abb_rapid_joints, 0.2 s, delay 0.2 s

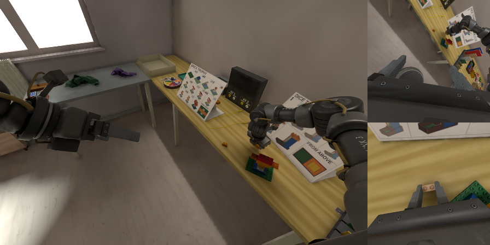R joints 84 43 -120 72 -62 -19 15, 573 -532 45, 13 -41 -90, -96 -30 -1, 30. L joints 163 29 -147 144 -5 3 -9, 383 98 449, 30 -60 -74, -51 -76 41, 110. Torso joints 777. Base. Camera 133 -15 699, 73 -13 -67, -18 -98 0
T_ROB_R: MoveAbsJ [83.7,43.2,-119.6,71.8,-62.5,-19.4,15.2], vmax, fine, tool0;
T_ROB_R: g_MoveTo 30.1;
T_ROB_L: MoveAbsJ [163.0,29.3,-146.8,143.9,-5.3,3.1,-9.4], vmax, fine, tool0;
T_ROB_L: g_MoveTo 110.0;
Set_torso [777.2];
Set_base [0.0,0.0,0.0];

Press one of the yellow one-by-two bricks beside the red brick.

T_ROB_R: MoveAbsJ [96.3,48.9,-119.7,88.3,-70.4,-20.5,12.3], vmax, fine, tool0;
T_ROB_R: g_MoveTo 0.0;
T_ROB_L: MoveAbsJ [163.1,29.3,-146.7,143.8,-5.3,3.2,-9.3], vmax, fine, tool0;
